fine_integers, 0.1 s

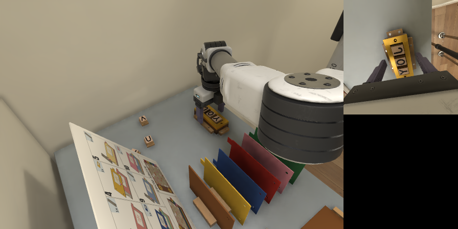R 449 -326 834, 0 0 -100, -100 1 0, 80. Base. Camera 812 64 1350, -34 -63 -70, -83 55 -8
44915,-32604,83401,22092,-22302,58,8000,0,0,0

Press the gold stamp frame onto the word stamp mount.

44904,-32597,83600,22089,-22296,48,8000,2,2,1
